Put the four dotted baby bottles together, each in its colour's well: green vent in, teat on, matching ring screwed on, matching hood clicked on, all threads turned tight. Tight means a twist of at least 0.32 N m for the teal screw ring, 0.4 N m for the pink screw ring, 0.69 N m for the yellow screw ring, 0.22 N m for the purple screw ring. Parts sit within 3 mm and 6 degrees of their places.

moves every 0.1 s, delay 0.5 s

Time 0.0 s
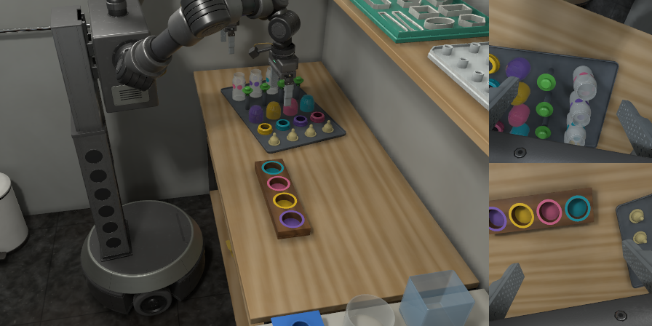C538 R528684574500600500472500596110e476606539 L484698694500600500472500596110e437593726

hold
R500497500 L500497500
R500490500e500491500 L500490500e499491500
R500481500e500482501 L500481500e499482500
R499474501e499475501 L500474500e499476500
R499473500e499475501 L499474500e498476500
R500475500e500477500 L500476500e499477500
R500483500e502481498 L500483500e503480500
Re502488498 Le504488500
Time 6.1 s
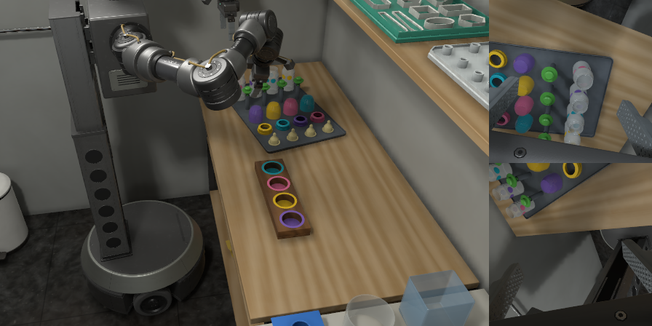C538 R507684602482582555505556418110e483642514 L484685695500600500472500596110e437580726

R506492484489486490500e494466513
R506491482489488491500e492467512
R505491480489490492500e489469510
R505491478490491494500e488471508
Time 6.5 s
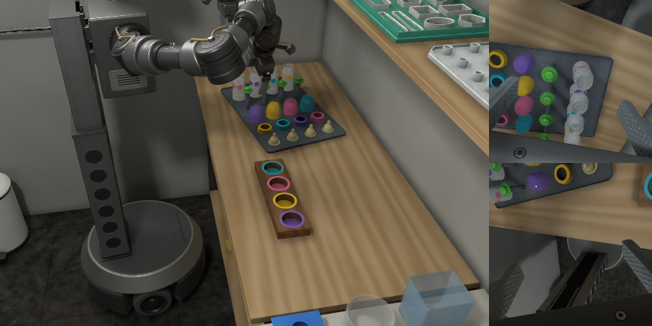C538 R509683601486591540536542417110e486628520 L484684695500600500472500596110e437580726

R504492476491492495500e486474506
R503492475491494496500e486477505
R501494475492496497500e487481504
R500495476493497498500e488484503
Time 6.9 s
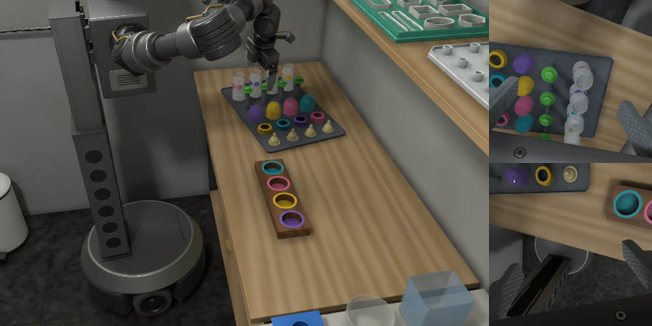C538 R512680595493597524556524421110e483615525 L484684695500600500472500596110e437580726

R499496479494497499500e489486502
R499496481494498499500e490488502
R499496483495499499500e492491502
R499497486496499500500e493493501
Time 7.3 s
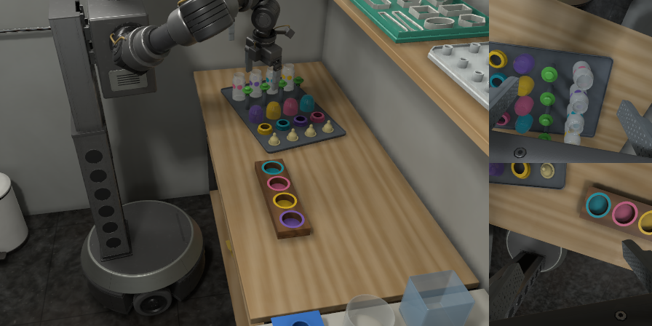C538 R514677585498599512565510425110e478604527 L484684694500600500472500596110e437580726

R499498489e494494501
R499499491498500500500
R499499494
R499499497499500500500
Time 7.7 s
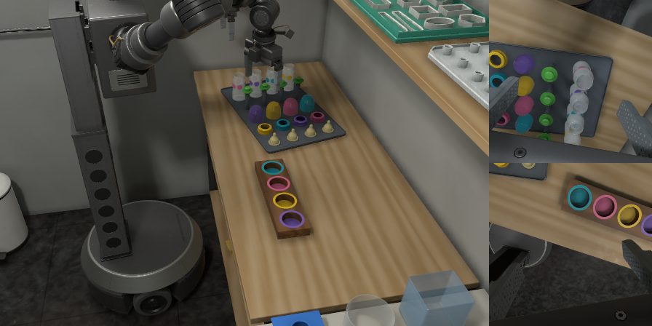C538 R514675577500600504568503426110e473599527 L484684694500600500472500596110e437580726

hold
hold
L500494500500492500466e501503509
L500488500500484500500e500503512
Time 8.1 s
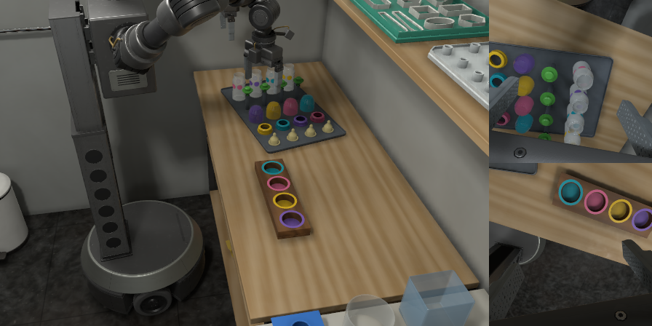C538 R514674572500600501568500427110e470596527 L484684694500600500472500596110e437580726

L500487500500477500500
L499489500500476500500
L499489500500482500500
L500489500500490500500
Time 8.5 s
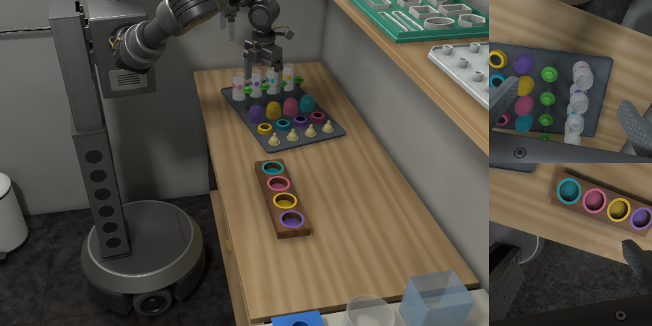C538 R514674572500600500568500427110e470596527 L484684695500600500471500596110e437580726

L500492500
hold
hold
hold
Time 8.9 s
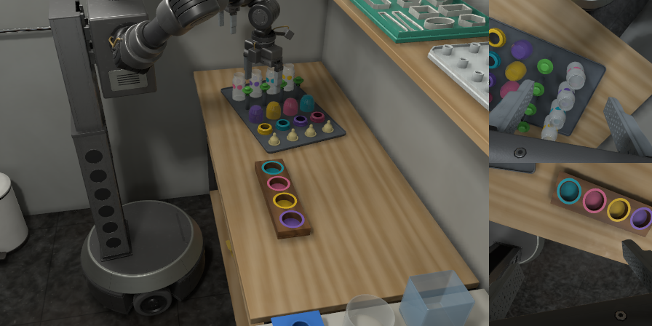C538 R513674572500600500568500427110e470596527 L484679694500600500444500583076e437580730

B497500500
B489500500
B478500500
B466500500
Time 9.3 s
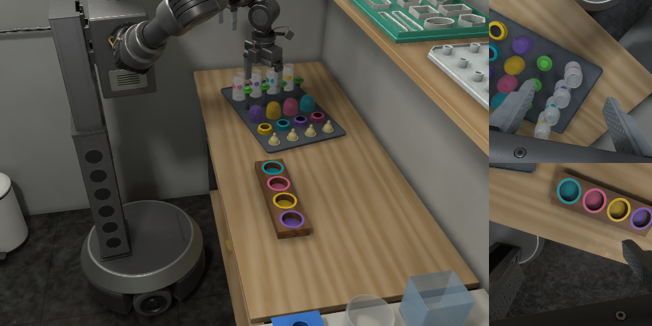C538 R513674572500600500568500427110e470596527 L484677694500600500440500580076e435579730

B455500500
B446500500
B439500500
B435500500
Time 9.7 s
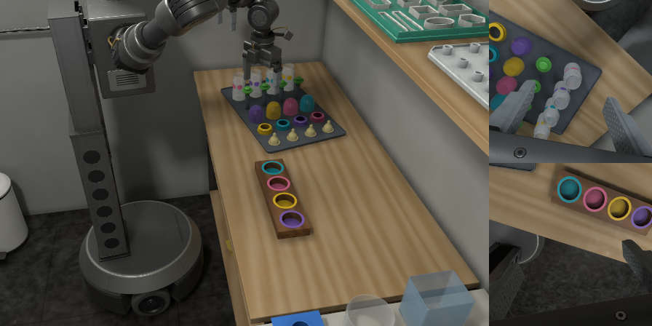C538 R512675571499600500568500427110e468596527 L482677694500600500440500580076e433579730

B435500500
B435500500
B437500500
B441500500
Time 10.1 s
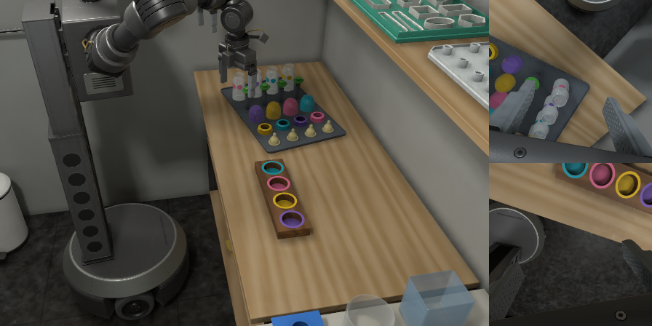C538 R492674565500600500568500427110e452596522 L462677688500600500440500580076e417579725

B448500500
B458500500
B468500500
B480500500
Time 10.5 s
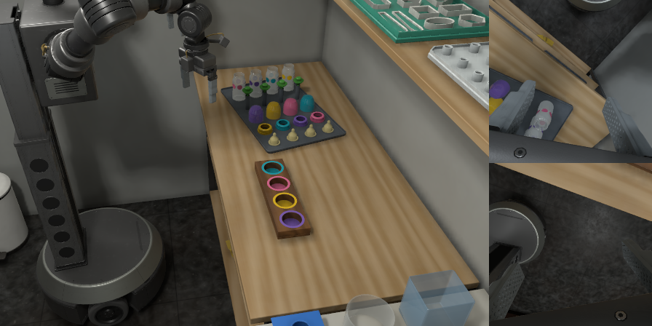C538 R464674557500600500568500427110e425596514 L435677680500600500440500580076e390579717

hold
B499500496
B503500489
B504500479
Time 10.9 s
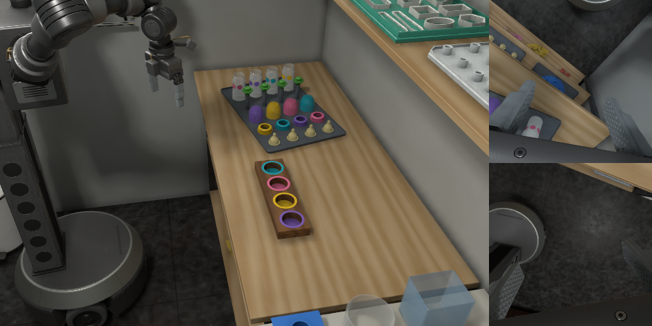C538 R442674551500600500568500427110e400596507 L413676673501600500440500580076e365579709

R498499498 L499499498 B505500471
B506500463
B507500456
B509500449
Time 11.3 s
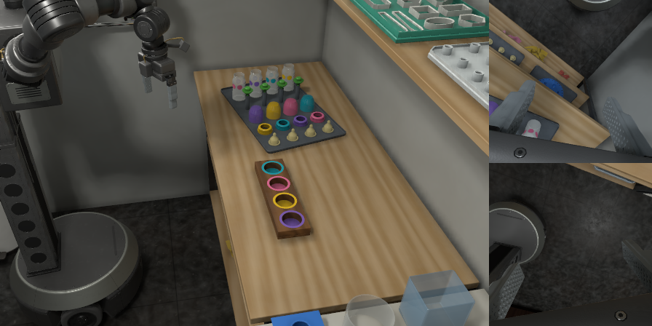C538 R441674550500600500568500426110e398596506 L412677673500600500440500580076e363579709

R501501500 B510499443
R500501499 B511499437
L500500499 B512499431
B513499426
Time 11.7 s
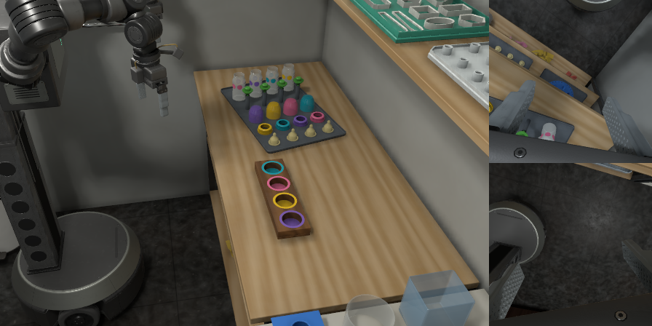C538 R436674538500600500561500421110e391596500 L419677663500600500448500585076e372579705

B514499422
B514499420
B514499419
R499499500 B514499417
